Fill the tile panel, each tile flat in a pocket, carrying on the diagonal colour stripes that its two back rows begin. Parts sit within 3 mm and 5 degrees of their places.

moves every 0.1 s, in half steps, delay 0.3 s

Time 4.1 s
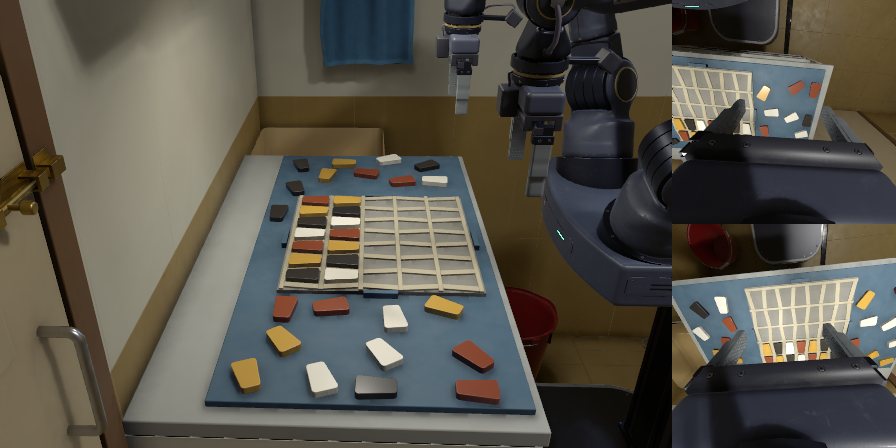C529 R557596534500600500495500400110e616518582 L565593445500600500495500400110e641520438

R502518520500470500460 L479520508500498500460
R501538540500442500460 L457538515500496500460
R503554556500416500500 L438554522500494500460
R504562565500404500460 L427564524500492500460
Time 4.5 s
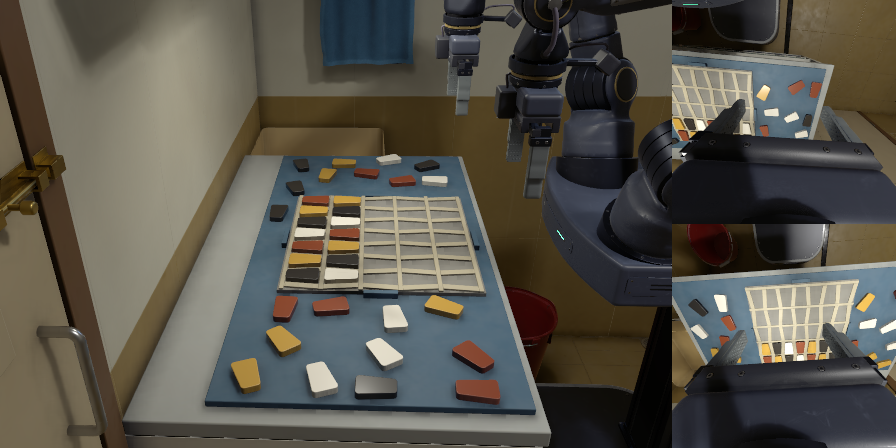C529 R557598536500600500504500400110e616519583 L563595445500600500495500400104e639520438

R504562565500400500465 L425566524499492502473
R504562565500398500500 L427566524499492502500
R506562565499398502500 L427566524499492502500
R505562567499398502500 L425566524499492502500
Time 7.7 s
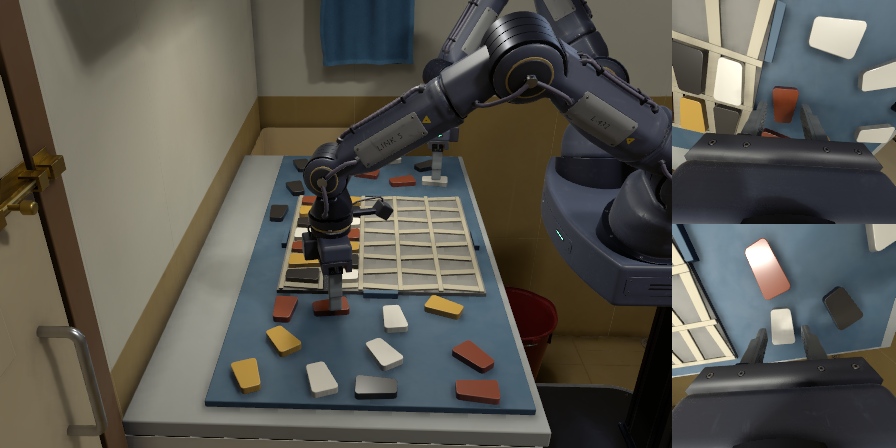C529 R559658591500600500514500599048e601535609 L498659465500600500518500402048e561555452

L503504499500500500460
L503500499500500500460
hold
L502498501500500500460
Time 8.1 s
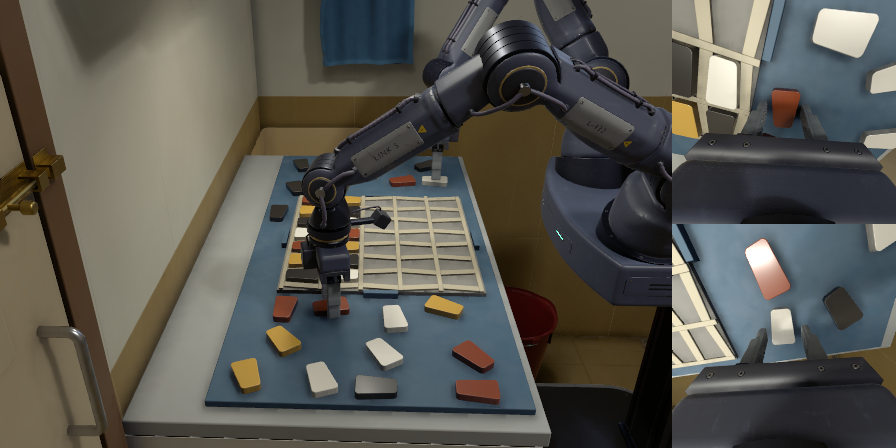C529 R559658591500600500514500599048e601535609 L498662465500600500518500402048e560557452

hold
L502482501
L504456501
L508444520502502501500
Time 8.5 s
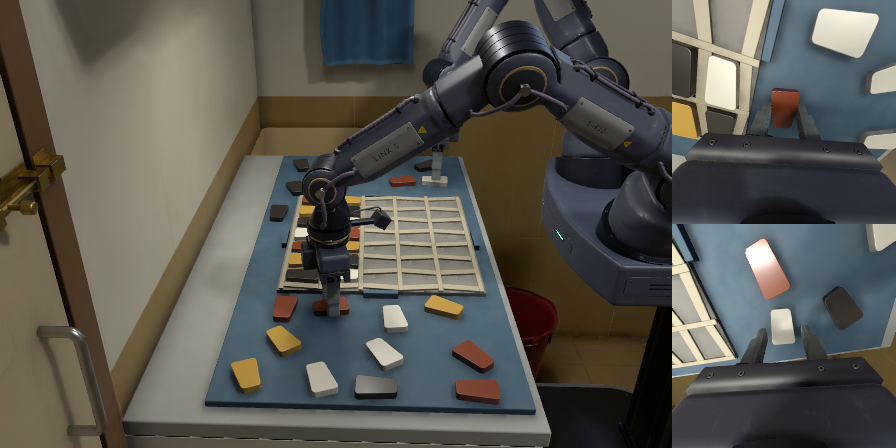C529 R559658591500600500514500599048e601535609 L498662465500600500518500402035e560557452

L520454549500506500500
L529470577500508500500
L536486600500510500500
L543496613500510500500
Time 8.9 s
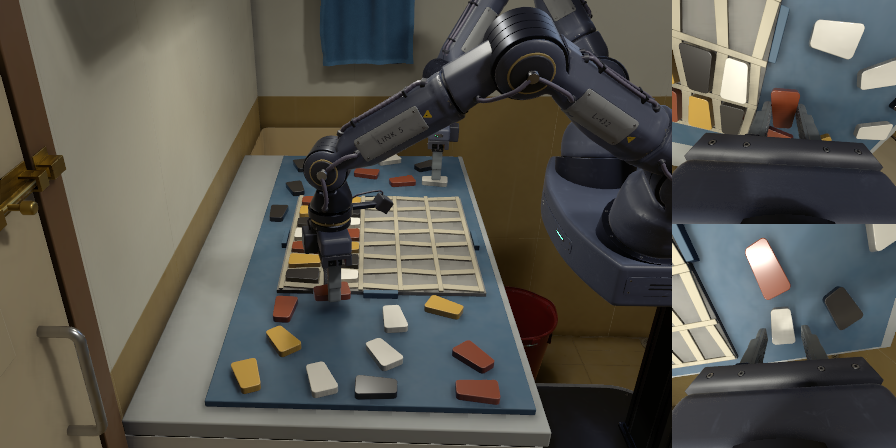C529 R559658591500600500514500599048e601535609 L499653470500600500516500401035e563552454

L545498618500510500500
L543498618500510500500
L542498615500512500500e501500553
L542498615500512500500e501504555
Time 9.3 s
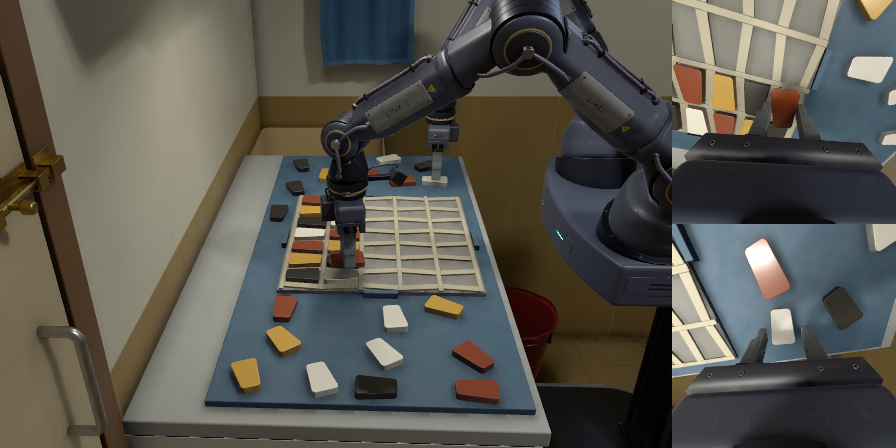C529 R559658591500600500514500599048e601535609 L508652492500600500509500400035e565547465

L543498618503510499500e503504562
L542500615503510499500e503506566
L539502606502510501500e503512562
L532508582500508500500
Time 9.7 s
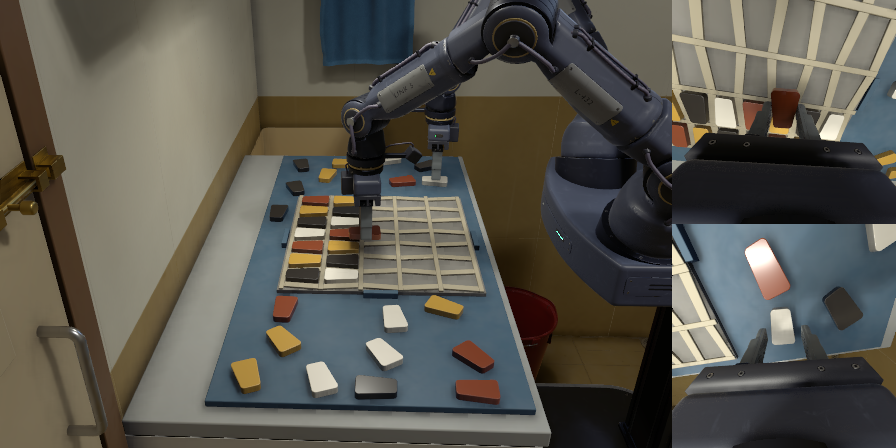C529 R559658591500600500514500599048e601535609 L516652517500600500501500400035e566547477

L520514547500504500500
L510514520502502501500
hold
hold
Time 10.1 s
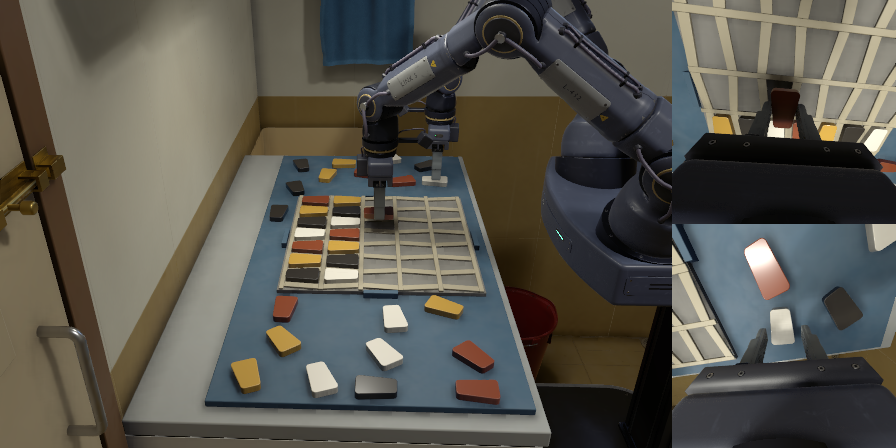C529 R559658591500600500514500599048e601535609 L523654534501600499495500400035e567550488

hold
hold
hold
R503498497
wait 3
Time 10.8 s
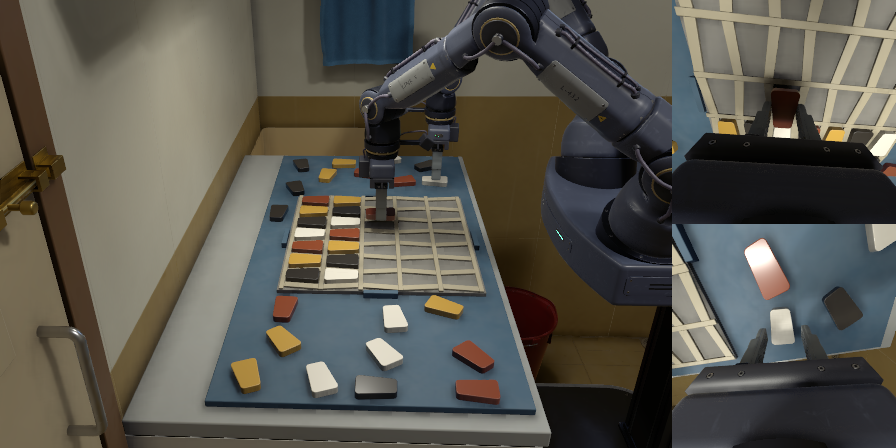C529 R559658591500600500514500599048e601535609 L523655535500600500495500400035e567550488

R497510497 L501514498
R496520494499500502500 L499528496
R496522494 L499530496
R499514497500500500460 L499518497500500500510
R501506498500500500460 L503508499500500500505
R503500499500500500460
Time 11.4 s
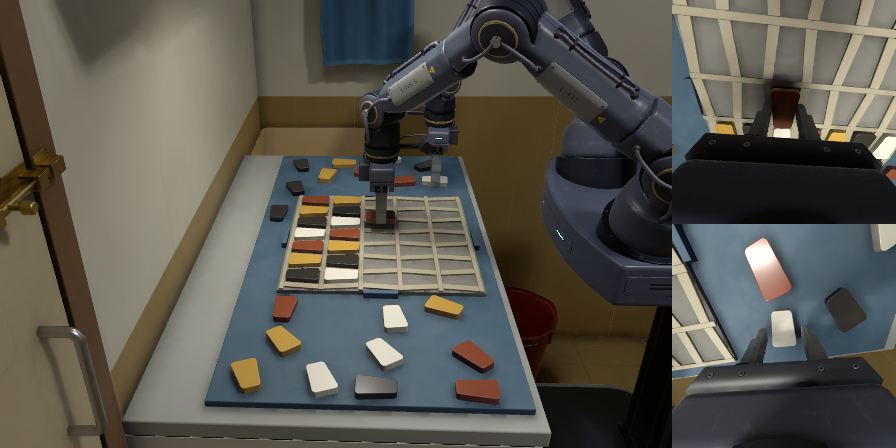C529 R559661590500600500514500599048e598537609 L523659535500600500495500400035e565552489

hold
R503498499500500500460
R501498498500500500490
R501494498500500500490 L501496498
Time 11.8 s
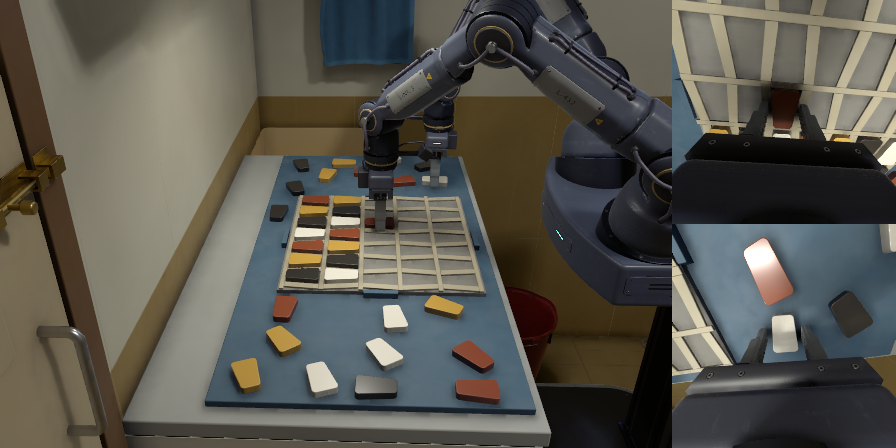C529 R558662590500600500514500599037e597538609 L523660535500600500495500400040e565553489

R501470498500502500490 L501478496
R499448496500506500500 L499462491500506500500
R492446485500526500500 L487460464500524500500
R482462473500550500500 L470472431501546498500
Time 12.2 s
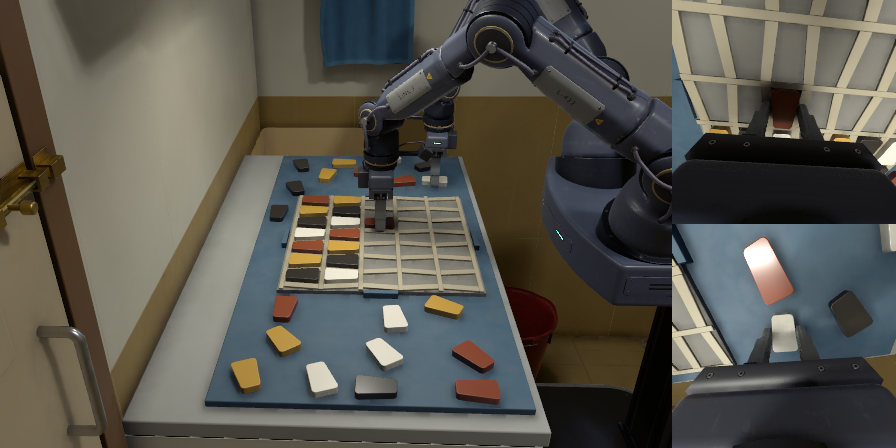C529 R558662590500600500514500599035e597537609 L523660535500600500495500400040e565553489

R471478461500574500500 L457486401499568496500
R465490453500588500500 L449494386497580495533
R464496450500594500500 L445496379497586495500
R462498449500598500500 L443498374497590497500
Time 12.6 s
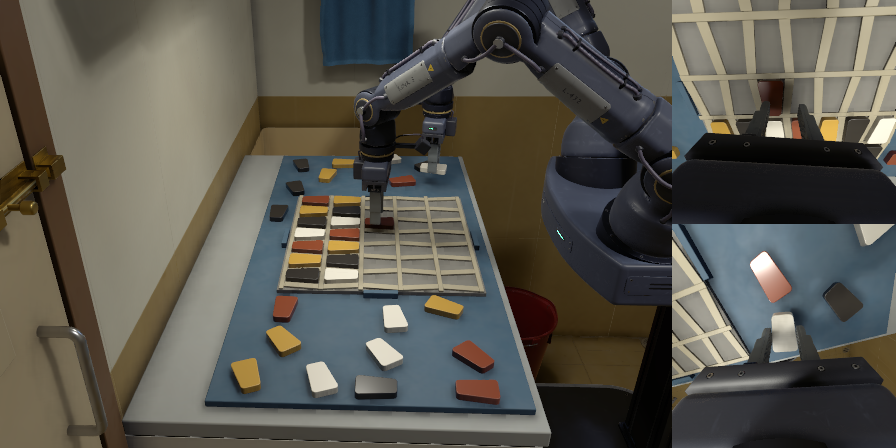C529 R556652588500600499533501595035e602533607 L519653528501600500478500402040e565550482

R464498450500598500500 L443500374495590496500
R464498450500598500500 L443498374494590498500
R463498452500598500500 L442498376494590498500
R463498452500596500500 L443498378494588500500
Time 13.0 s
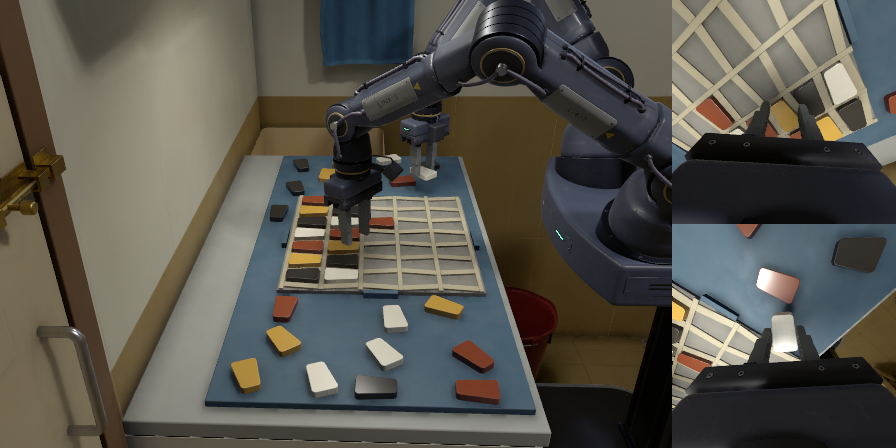C529 R547651577500600500588500547035e593533596 L506653500503600496422500438043e560555462

R463498452500596500500 L443500380494588500500
R463498452500596500500 L442498377493588502500
R463498452499598502500e474508432 L441498379495590503500
R463498452499598502500e477510429 L440498377495590503500
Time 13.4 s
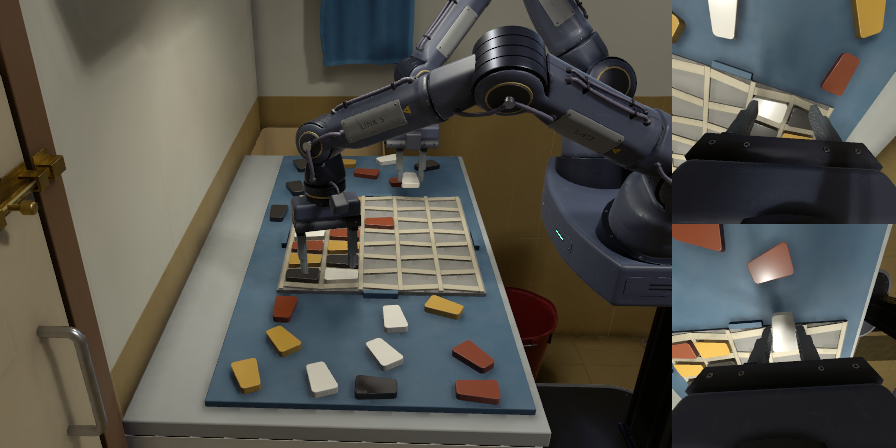C529 R540651568500600500599500488035e588533588 L495653478501600491401500489073e559560452

R463498452500598500500 L440498377494590504500
R463500454500596500500 L440498381496590505500
R464500455500592500500 L442502388496586505500
R470504458499584502500 L449510399496578505500
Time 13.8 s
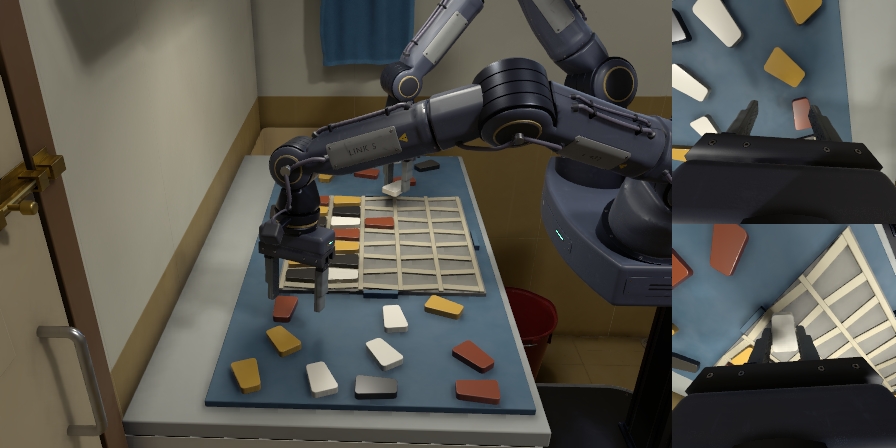C529 R531651557500600500562500421035e582535571 L481653449493599489418500557073e558571439

R480512472497558501500 L468520432496554505500
R491516489497530501500 L485526468499528504500
R500512500500512500500 L496518492
L500506500
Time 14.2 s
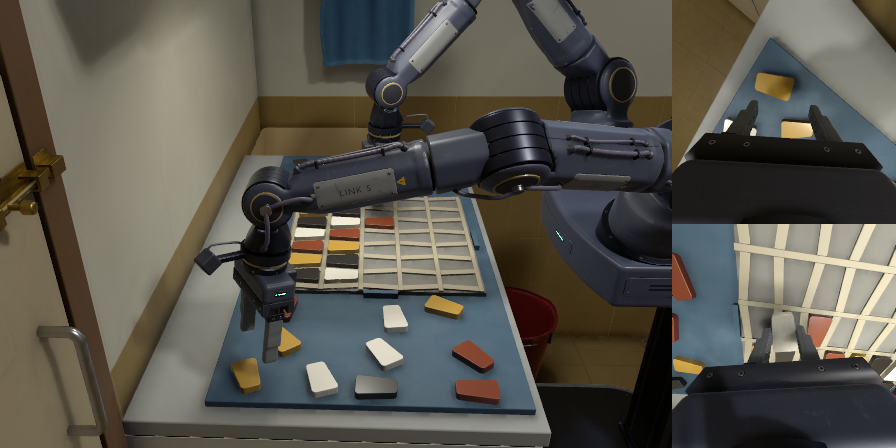C529 R524652547500600500504500400035e579539560 L469654426485599494462500592073e555585435

hold
hold
hold
hold
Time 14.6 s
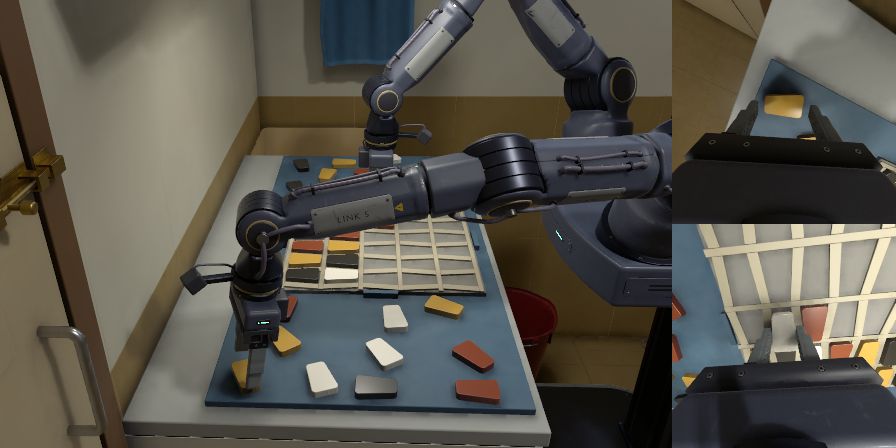C529 R523654547500600500495500400035e578540559 L468658424483598495468500595073e555588435

R501498503 L503496503
R501498504 L504496506
hold
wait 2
R501514503 L503508499
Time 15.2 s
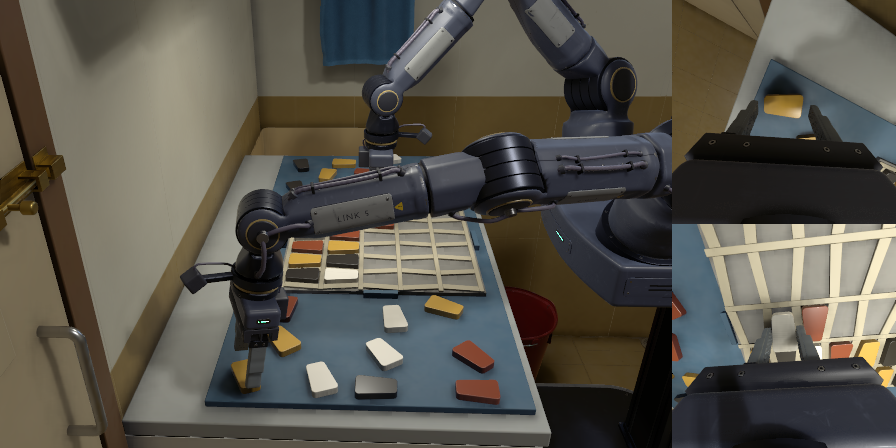C529 R523654547500600500495500400035e578540559 L468658424483598495468500595073e555587435

R503528503500502500500 L501520498
R503530503 L501522498
R502520501499502502510 L502514501500500500460
R502508501499500502505 L504504501500500500460
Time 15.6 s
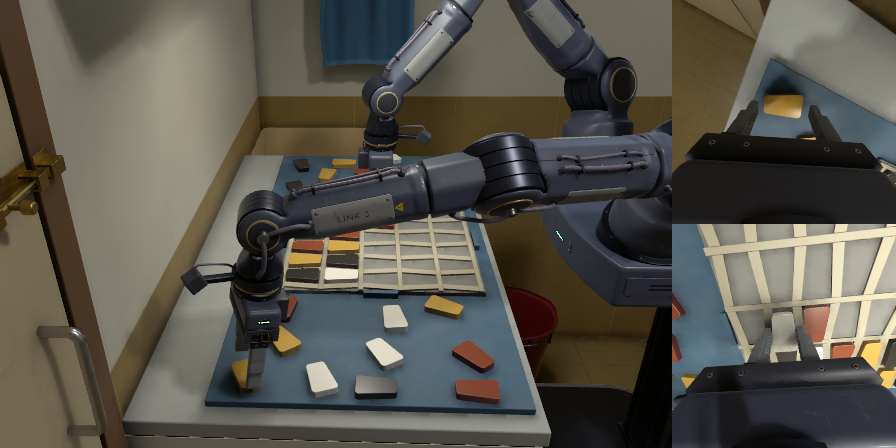C529 R523657547500600500495500400035e576541559 L467660424483598495468500595073e555589435

L504500501500500500460
hold
L503496503500500500460
L503496503500500500490
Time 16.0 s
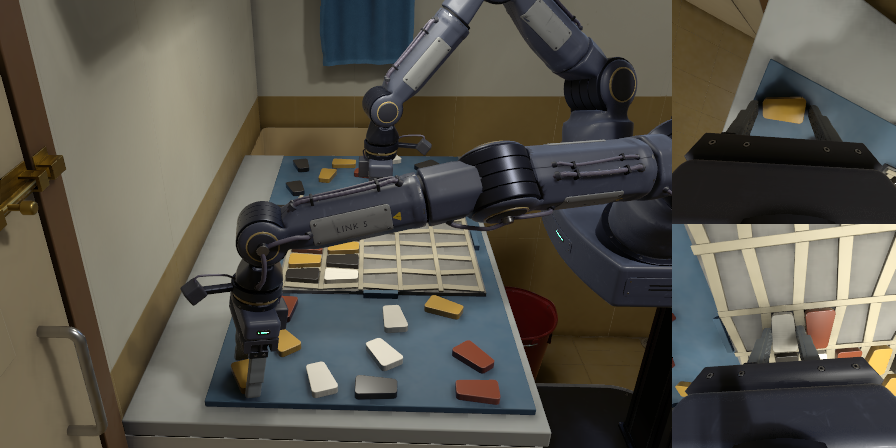C529 R523660547499600500494500400037e575543558 L467662424484599495468500595065e554591436

R502496501 L503492503499500502490
R501480503 L506462502499498502490
R500462506500496500500 L509432505
R487462525501482498500 L527430521500490500500
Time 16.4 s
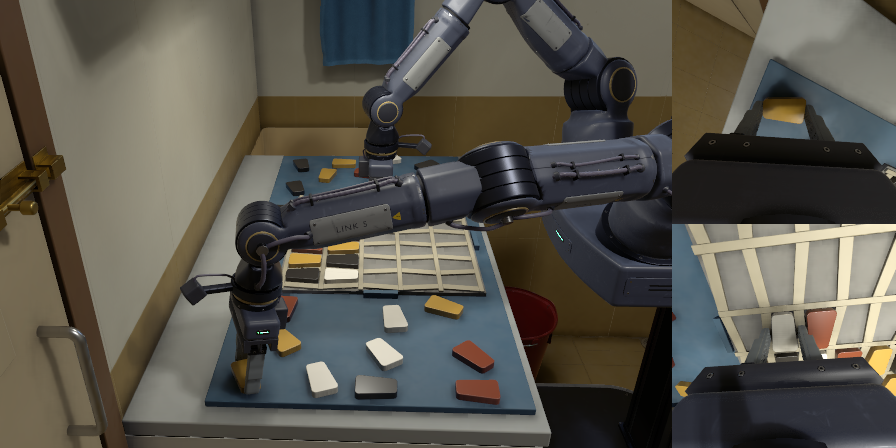C529 R523660547499600500494500400040e575543558 L467662424484598495468500595059e554590436

R475472544501468496500 L546450540500480500500e531422470
R464486564501454496500 L564472555500470500500
R454492575502442494500 L578484570501462498500
R447498590502434494508 L594494580501456498500
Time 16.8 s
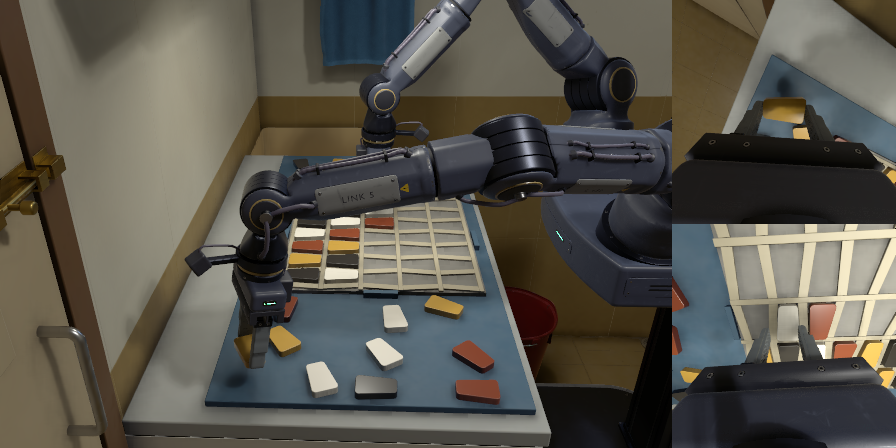C529 R520653552501600501506501400040e576541563 L472650428483598493461500592059e559576431

R443500597502430494500 L598498585501452498500
R440500598504426495500 L602500586501452498500
R438498598506424496500 L602500586501452498500
R438498599508424496500 L605500590501450498500
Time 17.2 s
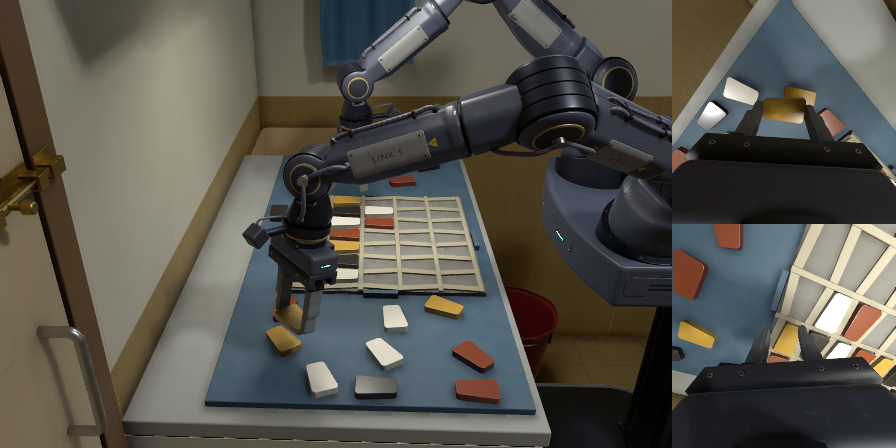C529 R509653569504600503550500413040e570548575 L490648443486598489435500576059e567558431

R440498598507426498500 L601498588501450498500
R438500599507424498500 L603498591500450500500
R438500598508424501500 L601498588500450500500
R437500595508426501500 L600500586501452498500
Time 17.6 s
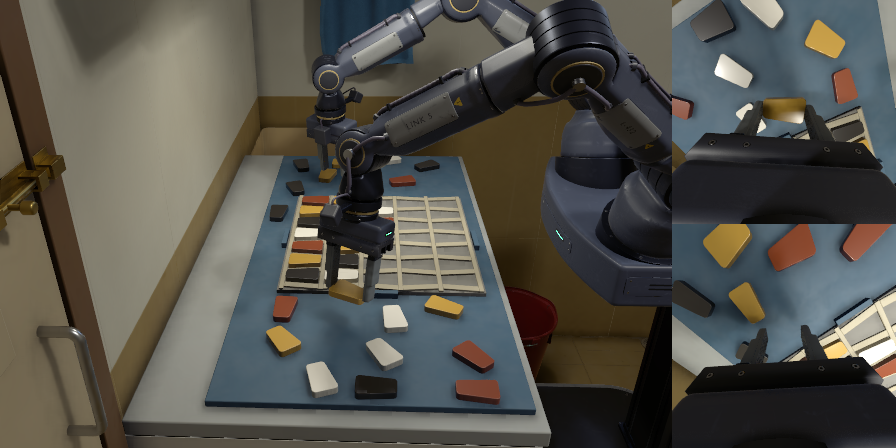C529 R496652590504599509588501452048e565560585 L511648461491598485413500549059e573546439

R438504593508428501500 L597502583501454498500
R451514572506442502500 L577508566501462498500
R470524547505464504500 L551514542501476498500e492502523
R488522517503484503500 L522516518500488500500e487510508
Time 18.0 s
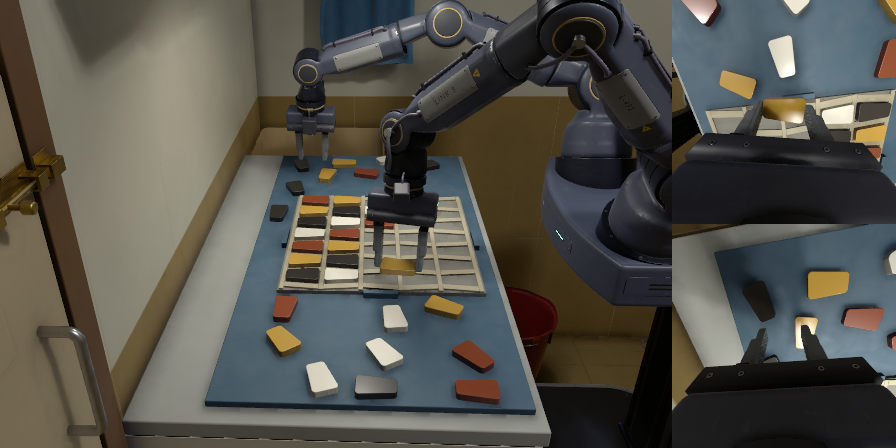C529 R483653610499599515600501502048e560576591 L531649478497598483401500517059e576538449

R495512503 L507508504e491508503
hold
L503498499
R504498499
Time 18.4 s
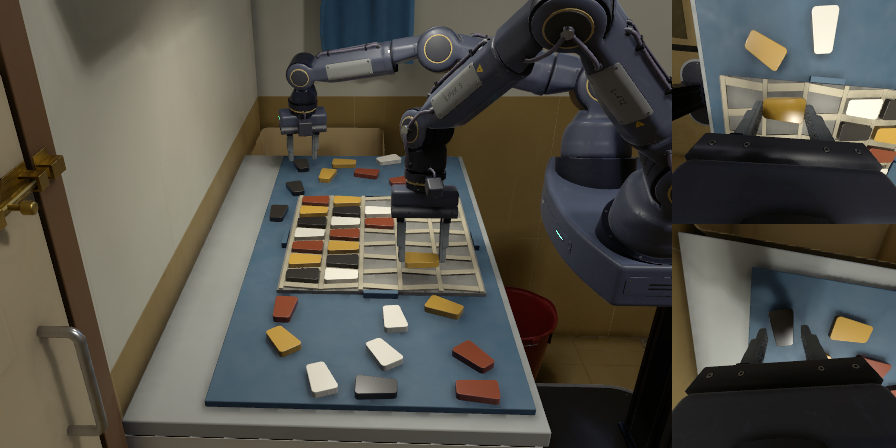C529 R478657617495598517598502520048e558586592 L538651484499598482400500505059e575538452

hold
hold
hold
R503498497
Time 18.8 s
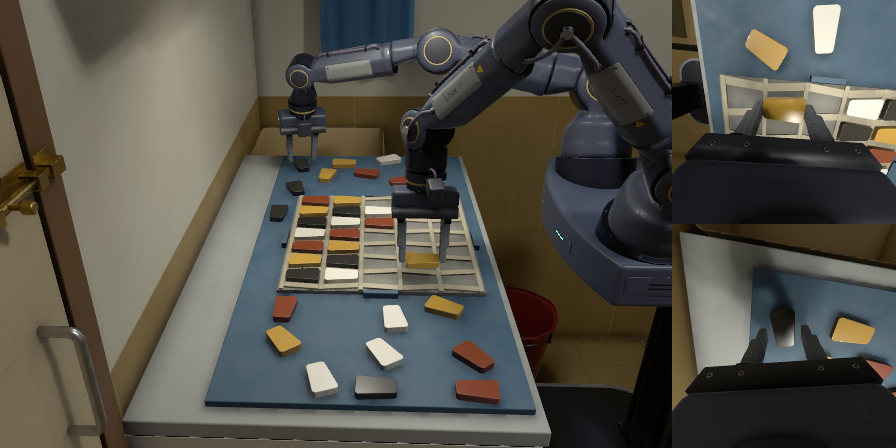C529 R478657617495598517598502519048e558586592 L538651484499598482400500505059e575538452

R504498495 L501500498
hold
L501500498
L501500498
hold
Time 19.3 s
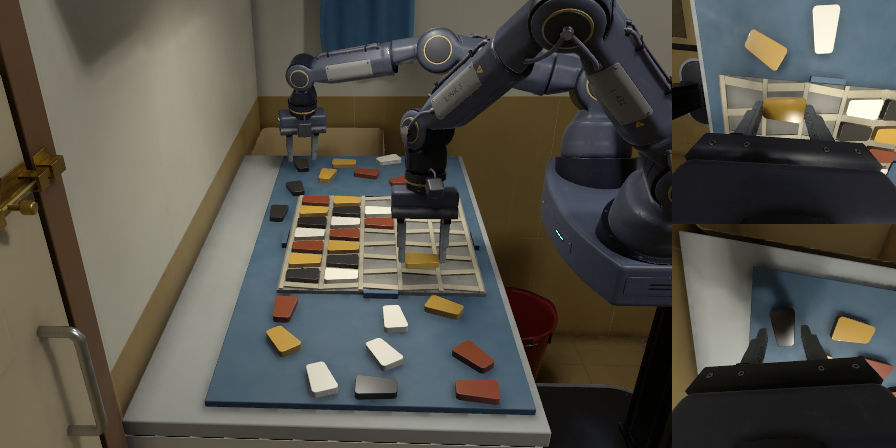C529 R478657616495598517598502519048e558585592 L538651484499598482400500505059e575539452

L503500499
R502506501499498502500 L501520498500502500500
R501518504499496504500 L499546497
R501522504499496502500 L499548497
R504516501500498500460 L500528500500500500510
R503506499500500500460 L502510501499500502506
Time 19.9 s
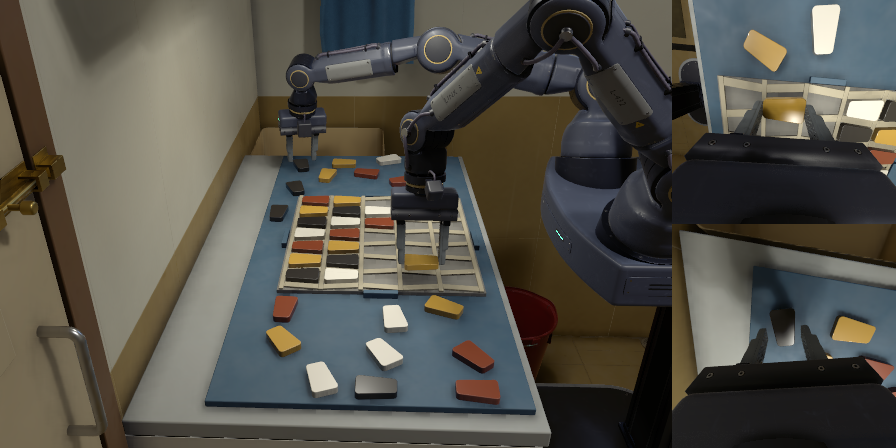C529 R478658616494598516598503520048e558585593 L537655484499598482400500506059e572541453

R503498499499500502460
R503498499
R504498499500500500490
R504498499500500500490
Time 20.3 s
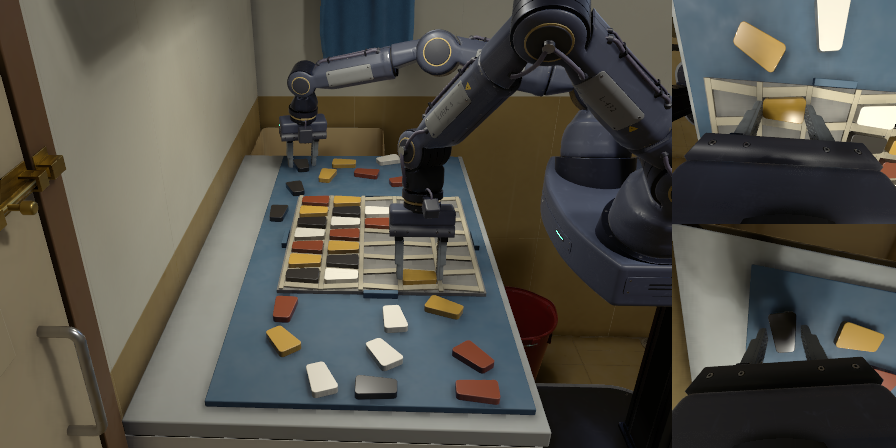C529 R478662617493598516598503521041e558587593 L537660484498598482400499506059e570543454

R503494499500500500490
R503470497 L505486497
R506440494500504500500 L506468494502498501500
R524430472502524501500 L509460465504480501500
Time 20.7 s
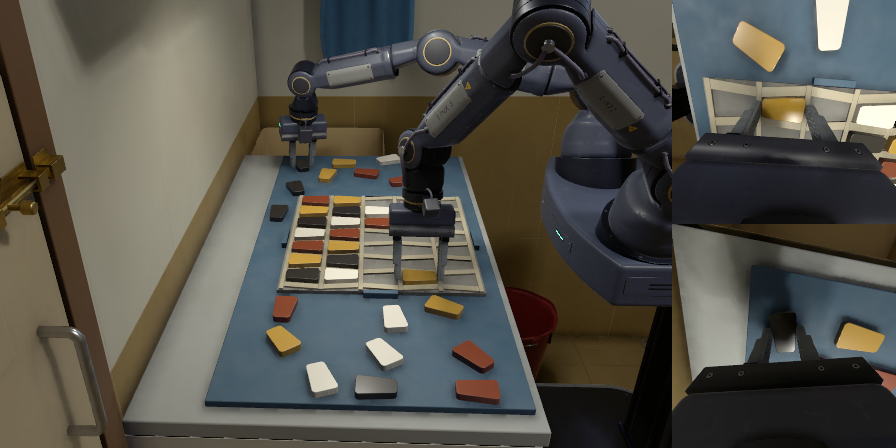C529 R478662617493598516598504522035e558586593 L537660484498598482400500506065e570543454

R550446445500552500500 L516468432504458499500
R574470415500578500500 L522482396508436501500
R590486395500598500500 L526492372509422503483
R598496383501606498500 L529498360509414503500
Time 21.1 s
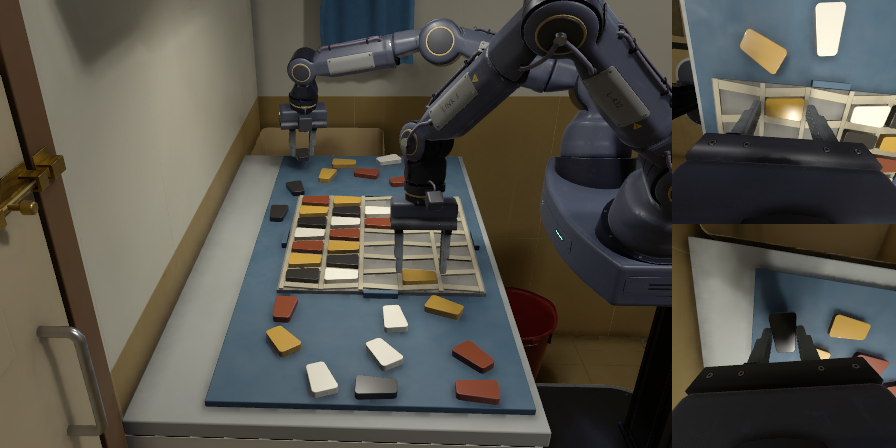C529 R481652613495598517599504510035e561573591 L538654479500599483400499497065e576538448

R598498383499608497500e521438435 L529500362509414505500
R598500383499608497500 L527500361508414507500
R597500380498610499500 L528498360506412508500
R593500383498606499500 L524502363504416508500
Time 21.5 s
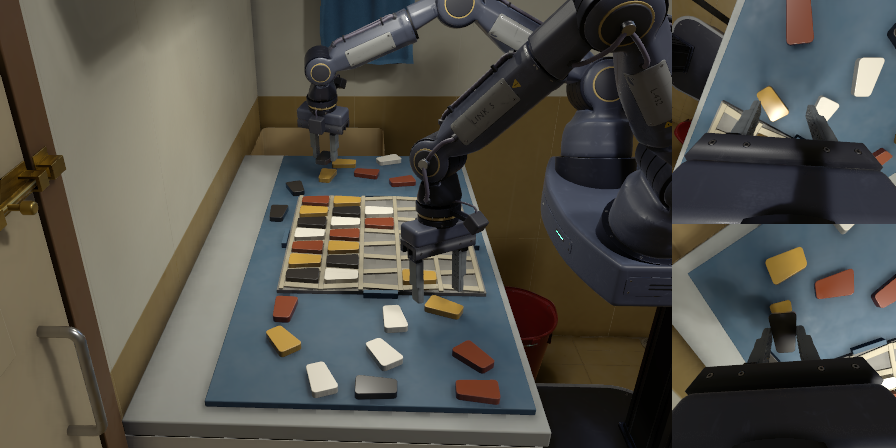C529 R499649592506598517583504445035e567555580 L543653453506600492417500444065e588534435

R586504392498600499500 L523506373503422509500
R561512423499572497500 L518518409502444507500
R535516459499540497500 L510528451501470504500
R513514485498516499500 L503524484499490502500
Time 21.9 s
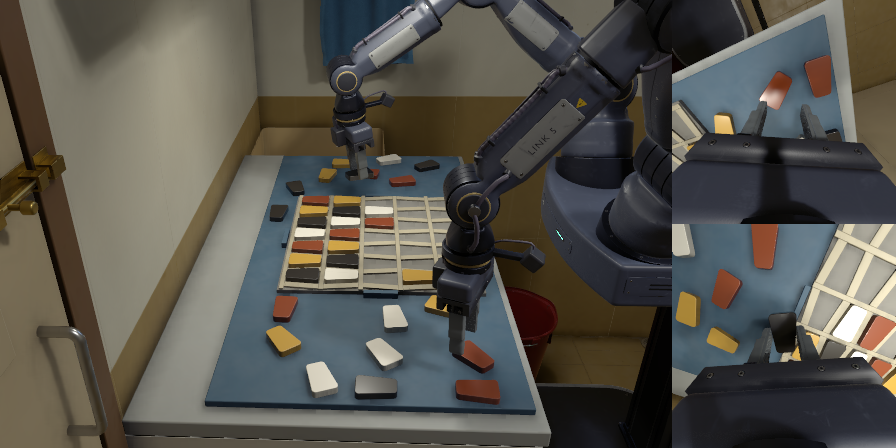C529 R518649568515599507522504403035e573544569 L548653424503600499465500406048e597534426

hold
R502500501 L501498503498500499500
hold
hold
